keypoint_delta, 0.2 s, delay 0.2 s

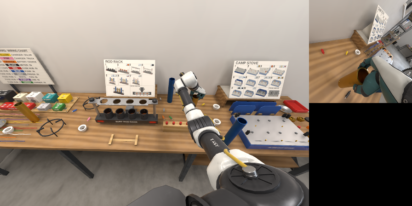R 290 546 646, 0 100 1, 92 0 38, 43, tips 15 17 124, 24 75 125, 7 75 125, -10 40 60, -21 39 54. Base. Head -28 42. Camera 763, 0 67 74, 100 0 0

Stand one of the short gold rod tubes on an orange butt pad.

R486425494520500499478499512t502522495i499489498m500489497r500502497l500501497
